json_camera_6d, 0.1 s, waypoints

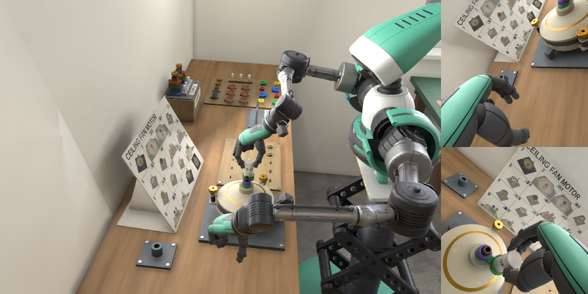R 88 51 1362, -3 86 52, -100 -7 6, 23, tips 15 26 124, 24 64 125, 6 63 125, -10 43 56, -22 42 51. L 25 253 1076, -2 86 51, 62 41 -67, 52, tips 15 -13 124, 23 -80 125, 6 -80 125, -10 -40 66, -21 -39 59. Base. Camera 926, 3 -85 -52
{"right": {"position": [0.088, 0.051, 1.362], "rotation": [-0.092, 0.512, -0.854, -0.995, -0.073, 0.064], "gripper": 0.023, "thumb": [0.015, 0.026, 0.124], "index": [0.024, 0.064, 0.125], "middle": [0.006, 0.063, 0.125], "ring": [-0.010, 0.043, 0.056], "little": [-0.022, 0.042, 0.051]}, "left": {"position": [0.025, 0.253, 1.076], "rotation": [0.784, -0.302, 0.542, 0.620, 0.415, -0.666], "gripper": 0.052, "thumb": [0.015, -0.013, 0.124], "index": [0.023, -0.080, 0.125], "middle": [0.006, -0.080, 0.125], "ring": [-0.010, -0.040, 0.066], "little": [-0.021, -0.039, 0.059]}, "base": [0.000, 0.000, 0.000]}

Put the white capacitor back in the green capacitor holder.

{"right": {"position": [0.088, 0.055, 1.365], "rotation": [-0.100, 0.511, -0.854, -0.995, -0.075, 0.071], "gripper": 0.009, "thumb": [0.015, 0.039, 0.120], "index": [0.023, 0.059, 0.124], "middle": [0.006, 0.056, 0.122], "ring": [-0.010, 0.042, 0.056], "little": [-0.021, 0.042, 0.051]}, "left": {"position": [0.025, 0.253, 1.076], "rotation": [0.788, -0.300, 0.537, 0.615, 0.420, -0.667], "gripper": 0.052, "thumb": [0.015, -0.014, 0.124], "index": [0.023, -0.080, 0.125], "middle": [0.006, -0.081, 0.125], "ring": [-0.010, -0.040, 0.066], "little": [-0.021, -0.039, 0.060]}, "base": [0.000, 0.000, 0.000]}
